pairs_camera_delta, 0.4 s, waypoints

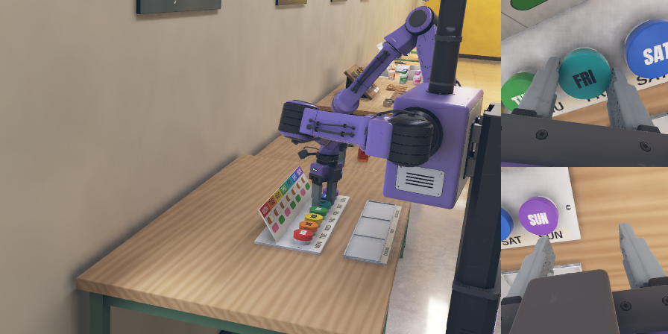R 289 -3 2154, -6 96 27, 25 -24 94, 70. L 220 106 1990, -6 96 27, 76 -13 63, 50. Base. Camera 660, 6 -96 -27

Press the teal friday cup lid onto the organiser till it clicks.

R: position x=-1 y=+1 z=-1 rotation rx=+0.1 ry=+0.4 rz=-0.1 | L: position x=+0 y=+0 z=+0 rotation rx=-0.1 ry=+0.1 rz=-0.2 grip=+11 | base forward=+0 left=+0 turn_left=+0.0
